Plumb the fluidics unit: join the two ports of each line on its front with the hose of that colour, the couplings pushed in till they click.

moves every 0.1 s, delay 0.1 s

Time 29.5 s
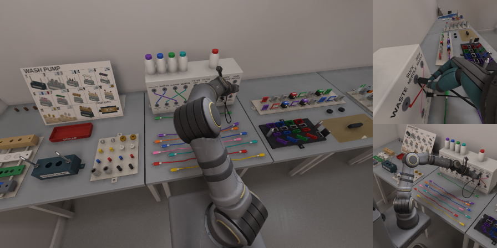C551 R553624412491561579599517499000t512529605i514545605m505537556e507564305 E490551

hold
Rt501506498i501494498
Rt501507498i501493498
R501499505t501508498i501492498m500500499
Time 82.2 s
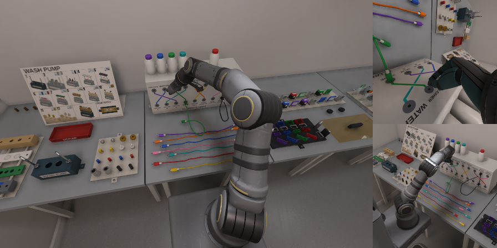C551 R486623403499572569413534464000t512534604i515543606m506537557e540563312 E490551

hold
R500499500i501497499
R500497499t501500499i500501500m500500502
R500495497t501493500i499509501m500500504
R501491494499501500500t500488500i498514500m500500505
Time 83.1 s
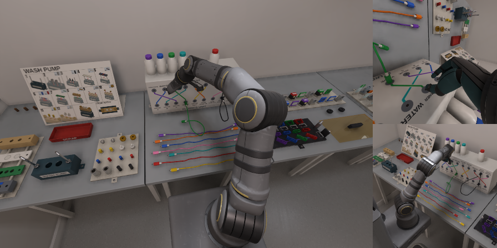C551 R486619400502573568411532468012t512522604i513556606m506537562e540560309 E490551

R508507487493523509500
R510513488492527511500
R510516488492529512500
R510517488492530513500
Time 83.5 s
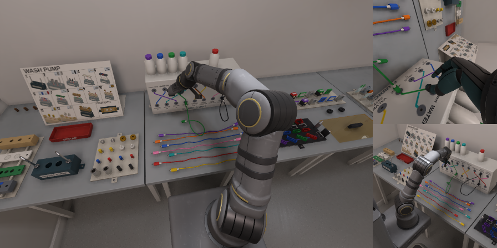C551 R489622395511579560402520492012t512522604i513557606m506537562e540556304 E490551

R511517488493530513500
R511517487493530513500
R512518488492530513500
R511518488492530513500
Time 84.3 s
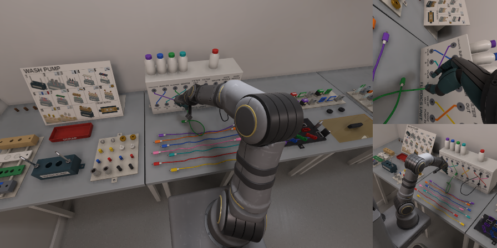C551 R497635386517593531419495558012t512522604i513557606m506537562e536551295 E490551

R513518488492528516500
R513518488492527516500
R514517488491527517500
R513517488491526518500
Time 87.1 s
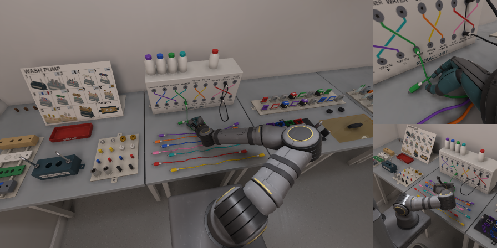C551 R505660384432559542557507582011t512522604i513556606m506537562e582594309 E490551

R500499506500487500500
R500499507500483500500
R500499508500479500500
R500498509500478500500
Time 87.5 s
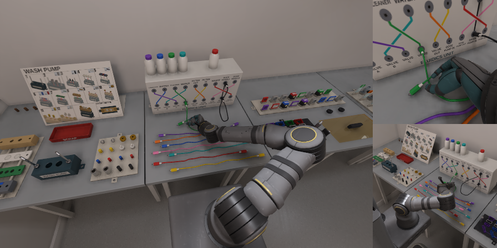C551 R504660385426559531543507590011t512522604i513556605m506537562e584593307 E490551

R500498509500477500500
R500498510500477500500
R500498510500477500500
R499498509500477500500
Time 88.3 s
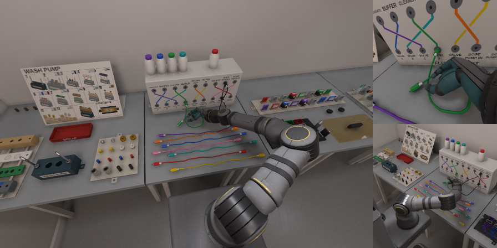C551 R503659390421559488490507599011t512522604i513555605m506537562e582595310 E490551

R498499507499482500500i499501499
R497501505499485500500
R496503503500490500500
R495504501500494500500
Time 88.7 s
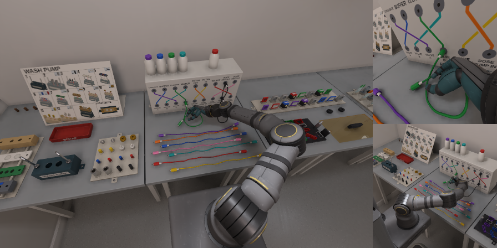C551 R503659392425559471469507595011t512522604i513555604m506537562e578599315 E490551

R496504499i499501501
R496503499
R497502499
hold
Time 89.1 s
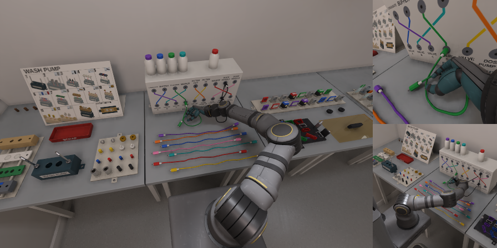C551 R502660391426559468466507594012t512522604i512556605m506537562e576601317 E490551

hold
R500500500
Ri500501500
Ri500500501
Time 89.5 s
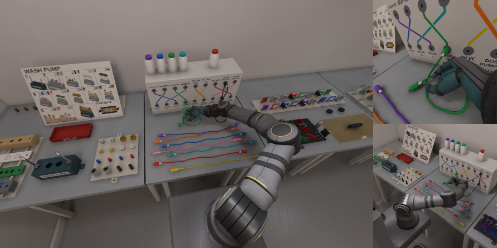C551 R501660391426559468466507594012t512522604i512556605m506537562e576601317 E490551

Ri501500500
R502497500i500499500
R504494500
R507488499501499499500
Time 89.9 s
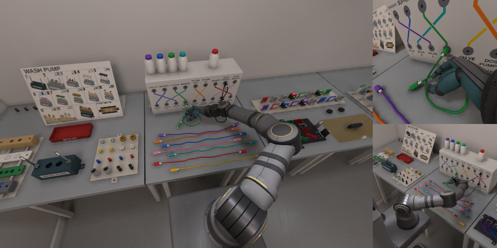C551 R502660391426559468466507594011t512522604i513555606m506537562e576601317 E490551

R508483497502498498500i500501500
R506477494504496494500
R503475492506494490500
R497475491508492487500
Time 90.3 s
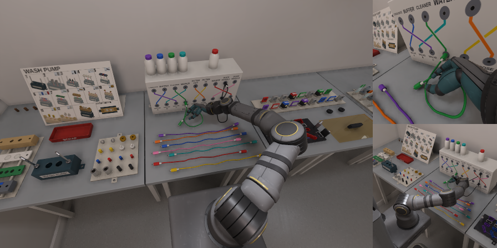C551 R504654390429563468463506593011t512522604i513556605m506537562e577596315 E490551

R493478491509490485500
R488484491510489484500
R485490491510488484500
R483494492511487485500
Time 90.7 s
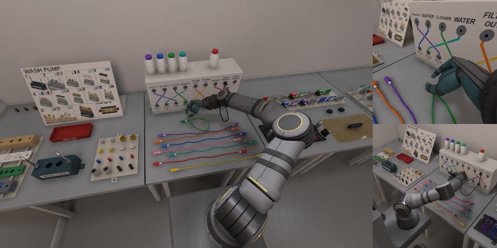C551 R502648387446578469454503589012t512522604i513556606m506537562e574585313 E490551

R482497492511487486500
R483498493511488486500
R484498493510489487500
R487498495509491490500
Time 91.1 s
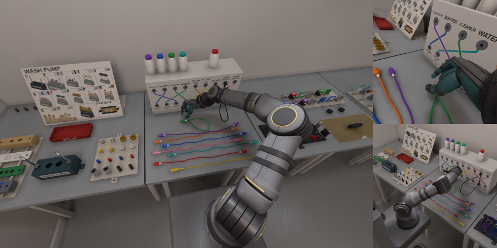C551 R497647384465590473441501581012t512522604i513556606m506537562e567578314 E490551

R491499496506493494500
R495500498504496497500
R498500499
hold
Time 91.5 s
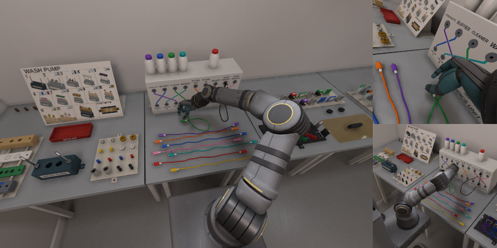C551 R494647383474594478435500576012t512522604i513556606m506537562e564574314 E490551

hold
R501500501500502499500t500497501i500503500
R501501501502505498500
R500502501504510495500t500498500
R500504501505513493500
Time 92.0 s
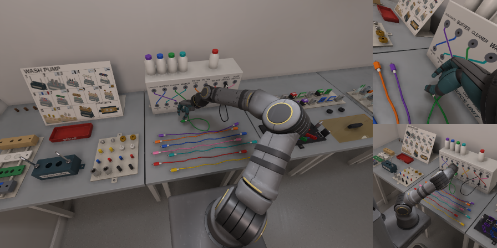C551 R494647383474595480438499578015t512520605i513558606m506537562e563573313 E490551

R500505502506516492500
R500506503506518491500
R500506503507519490500
R500505503506519489500
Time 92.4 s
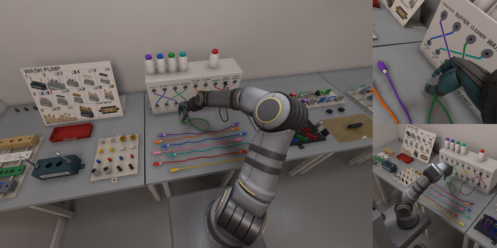C551 R494650384481598491454499589015t512520604i513559606m506537562e554564310 E490551

R500504504506519489500
R500503504505518490500
R500503504505518489500
R500504504504519489500
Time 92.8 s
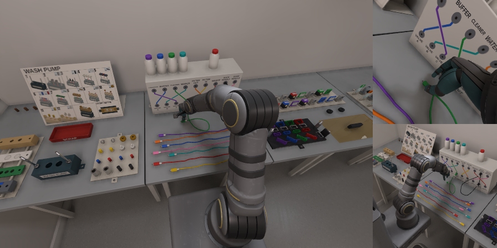C551 R494652386492600500474498597015t512520604i513559606m506537562e533557305 E490551

R500505506504519488500
R500507507503518488500
R501512507502517489500
R502517507502515490500e457525498
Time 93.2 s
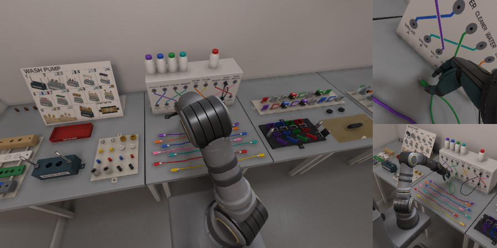C551 R495654388505600504495496600015t512520604i513559606m506537562e510559299 E490551

R503520507501512492500e467525502
R503520506501508494500e476522504
R502517503500505496500
R501514501
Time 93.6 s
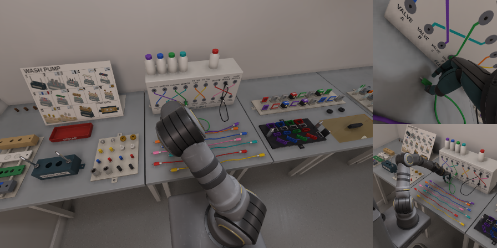C551 R496660390515599504509495599015t512520604i513559606m506537562e498567299 E490551

R501511500
R502508500
hold
hold
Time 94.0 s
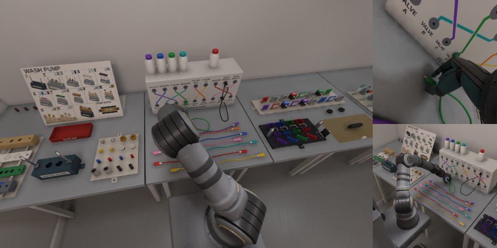C551 R496664390516599504510495599015t512520604i513559606m506537562e495570300 E490551

hold
hold
hold
R501500501
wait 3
Rt500505500i500494500
hold
Ri500494500
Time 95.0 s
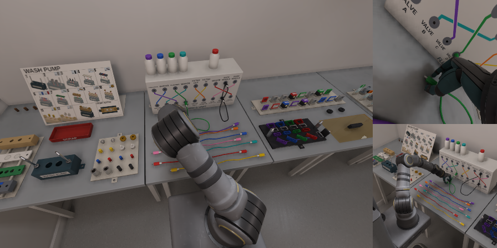C551 R496664390516599504510495599014t512521604i513558606m506537562e495570301 E490551

Rt500504500i500494500
Rt500503500i500494500
Rt500503500i501494500
Rt501500500i500497499
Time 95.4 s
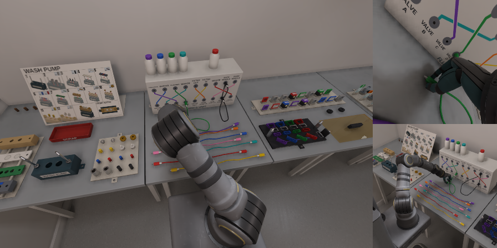C551 R496664390516599504510495599006t513526604i513551606m506537562e495570301 E490551

Rt501504499i501494498
R501500500t501509497i502491496m500500497
Rt501512496i502489496
R501499500
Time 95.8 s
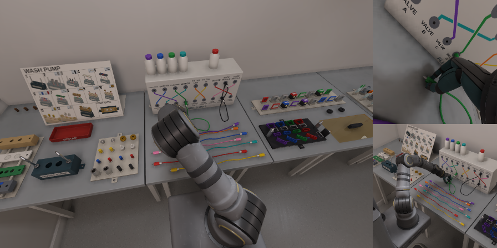C551 R496664390516599504510495599004t513526604i513548605m506537562e495570301 E490551

R502496499500500501500m500500497
R502492499500501502500
R504487498501502504500t501510497m500500497
R506483497501503506500
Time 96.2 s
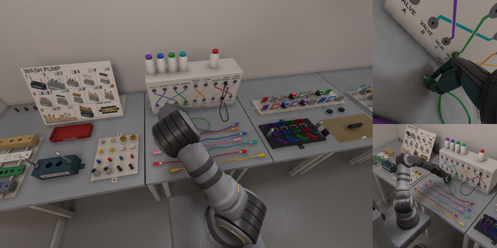C551 R496663390515599504510495599003t513527604i514549605m506537558e496569300 E490551

R510480495501505508500m500500498
R516480494501508510500
R521482494501511512500m500500498
R526486495501514513500
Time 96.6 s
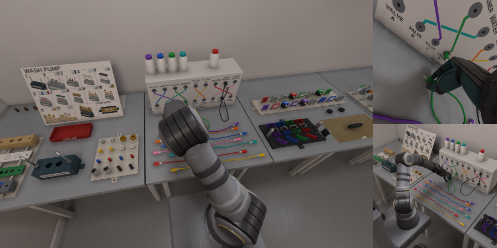C551 R499657388507600504516495599003t513527604i514549605m506537555e500564298 E490551

R529490498502515513500
R532497502502516512500m500501498
R533503507502517512500
R532509512502517511500
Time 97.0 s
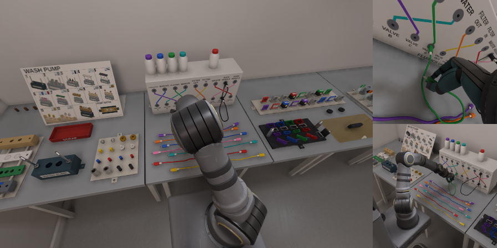C551 R508653387493600506533496594004t513527604i514549605m506537554e507559297 E490551

R530514514503516510500
R525518514503514508500
R518520511502512506500
R512520508502508504500
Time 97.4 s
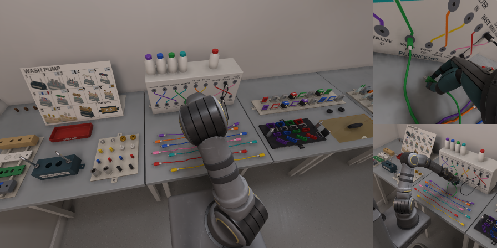C551 R517657392482598512551499586004t513527604i514549605m506538553e510561303 E490551

R506517505501505503500
R503513503501503502500
R501509501
hold
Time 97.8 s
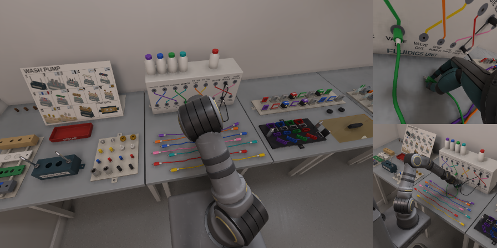C551 R520664394479597515558500582004t513527604i514549605m506538553e509566307 E490551

R500502500
hold
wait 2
Rt501506499i501494498
Rt500501500i500499500
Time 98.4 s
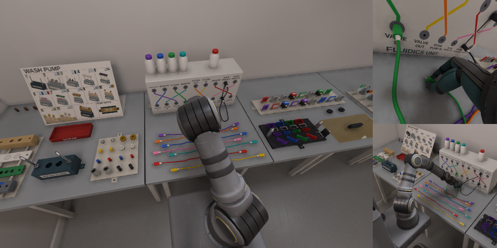C551 R520665394479597515558500581004t513527604i514549605m506538553e508567308 E490551

R501499501t500499500i500501500
Rt500499500i500502500
Rt500498500i500502500
Rt500497500i500502500
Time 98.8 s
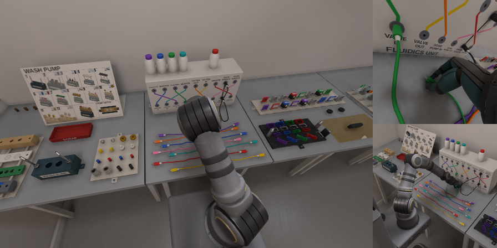C551 R520665394479597515558500581007t513525604i513550606m506538553e508566308 E490551

Ri499502500
hold
Rt500501500i500501500
hold
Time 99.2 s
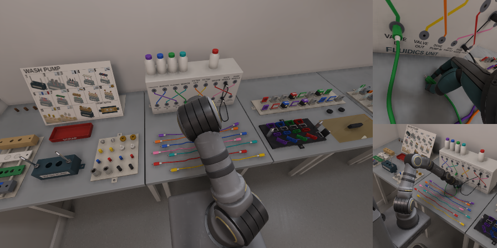C551 R520665394479597515558500581010t513523604i513553606m506538552e508566308 E490551

Ri500502500m500500501
Rm500500502
Ri500502500m500499506
Rt500499500m500499504
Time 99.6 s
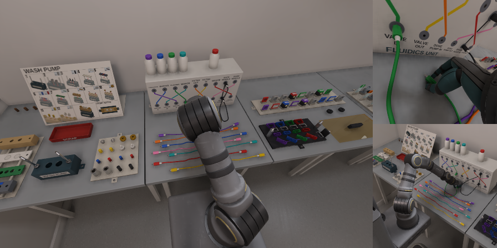C551 R520665394479597515558500581010t513524604i513554606m506538553e508566308 E490551

Rm500499506
Rm499501503
R501499500m499501503
R501498499m500500502
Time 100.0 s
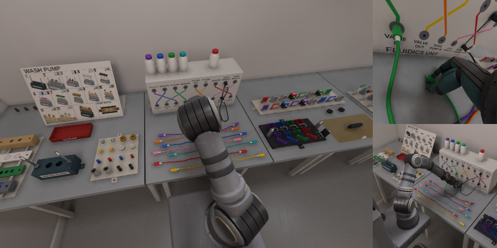C551 R520665394479597515558500581011t513523604i513556606m506537559e508566308 E490551

R502497499502500502500m500499502
R503496498504501506500m500500501
R505497497506502511500m500500501
R507498496509503515500m500500501
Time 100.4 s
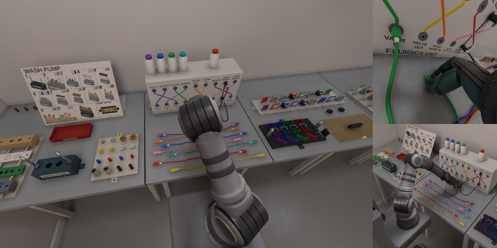C551 R521664394477596517558500581011t513523604i513556606m505537562e509565308 E490551

R508499494511504518500
R508499494512504519500
R507500494512504520500
R507500494512504519500e524500507
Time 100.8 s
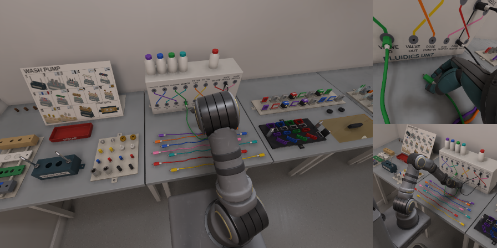C551 R522663393460587529562502579011t513523604i513556606m505537562e519562309 E490551

R507501494512504519500e519504509
R507501494512505518500
R506501494511504516500
R505501496509503513500
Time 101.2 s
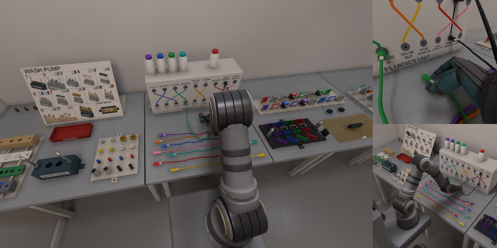C551 R524663391444571543565505576011t513523604i513556606m505537562e526563312 E490551

R503500497506502508500
R502500499503501504500
hold
R501500500
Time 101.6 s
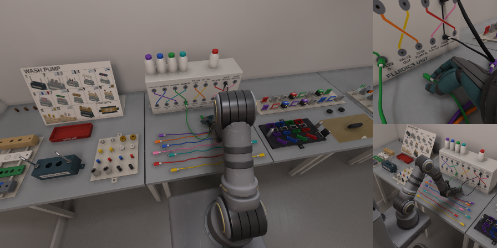C551 R525663390437560550566507574011t513523604i513556606m505537562e529565314 E490551

hold
hold
hold
R500499501500501500500
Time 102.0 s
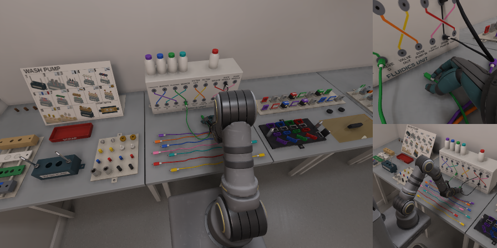C551 R525663390437559551566507575011t513523604i513556606m505537562e529565314 E490551

R500497501500503500500
R500496501500508500500
R501497501500512500500
R501498502500517500500
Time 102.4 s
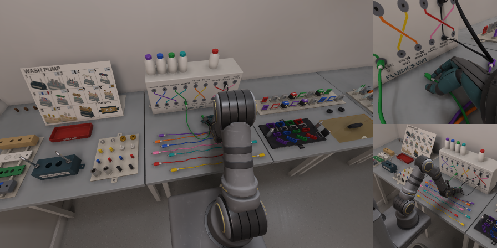C551 R525662390439559553569507572011t513523604i513556606m505537562e528564313 E490551

R501499502500520500500
R501500502500522500500
R501501502500522500500
R500503503500520500500
